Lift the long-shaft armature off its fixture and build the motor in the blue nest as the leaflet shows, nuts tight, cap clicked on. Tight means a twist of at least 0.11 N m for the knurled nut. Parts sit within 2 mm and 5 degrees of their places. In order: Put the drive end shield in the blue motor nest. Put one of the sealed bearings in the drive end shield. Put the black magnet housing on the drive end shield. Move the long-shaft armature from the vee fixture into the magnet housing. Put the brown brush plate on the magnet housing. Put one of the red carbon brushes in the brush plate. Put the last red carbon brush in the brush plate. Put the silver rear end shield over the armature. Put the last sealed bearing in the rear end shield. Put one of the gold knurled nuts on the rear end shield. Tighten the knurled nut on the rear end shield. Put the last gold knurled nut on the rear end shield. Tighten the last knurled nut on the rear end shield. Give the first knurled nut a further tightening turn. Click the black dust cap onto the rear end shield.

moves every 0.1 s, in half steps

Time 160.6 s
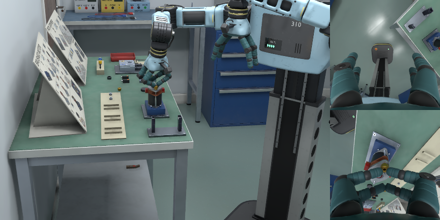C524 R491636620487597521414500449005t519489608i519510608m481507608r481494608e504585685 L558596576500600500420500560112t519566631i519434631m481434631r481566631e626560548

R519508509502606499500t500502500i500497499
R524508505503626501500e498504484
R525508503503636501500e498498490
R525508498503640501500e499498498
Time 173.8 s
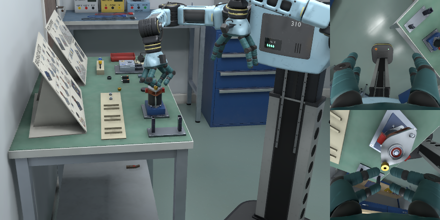C524 R498636612520597483565500576016t519484609i519517609m481516609r481484609e506584695 L557596576500600500420500560112t519566631i519434631m481434631r481566631e626560548

R514498523500350500500
R508498525500350500500
R504498526500348500500
R497498525500348500500
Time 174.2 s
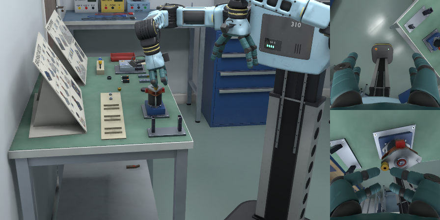C524 R499636616526597503491500600016t519484609i519517609m481516609r481484609e505585689 L557596576500600500420500560112t519566631i519434631m481434631r481566631e626560548

R493498525500348500500
R489498522500350500500
R486498519500350500500
R484498513500350500500
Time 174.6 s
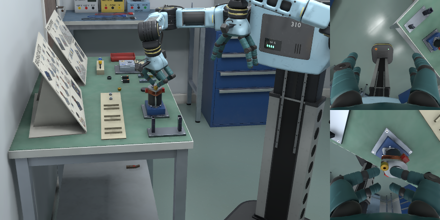C524 R497636620516597520421500562017t519484609i519517609m481516609r481484609e504586684 L557596576500600500420500560112t519566631i519434631m481434631r481566631e626560548

R480498508503350501500
R477500503503350501500
R480502498503352501500e499492498
R482504494500370500500
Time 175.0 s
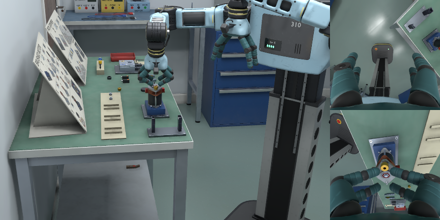C524 R493636621496597526401500487017t519484609i519517609m481516609r481484609e503586683 L557596576500600500420500560112t519566631i519434631m481434631r481566631e626560548

R487506495500394500500
R494504496500430500500
hold
hold
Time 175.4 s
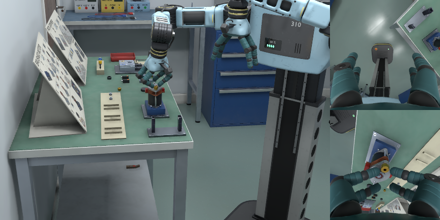C524 R491637620485597521418500443017t519484609i519517609m481516609r481484609e504585684 L557596576500600500420500560112t519566631i519434631m481434631r481566631e626560548

hold
R502498499500498500500
hold
R503498501
hold
Rt500505500i500495500m500495500r500505500
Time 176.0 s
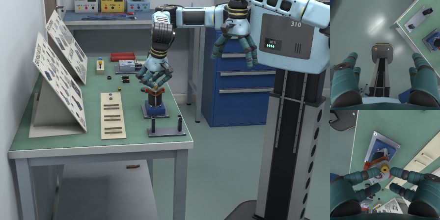C524 R491637620485597521419500441017t519484609i519517609m481516609r481484609e504585685 L557596576500600500420500560112t519566631i519434631m481434631r481566631e626560548

hold
Rt500505500i500495500m500495500
Rt500503500i500495500m500495500r500505500
Rt500499500i500501500m500495500r500505500
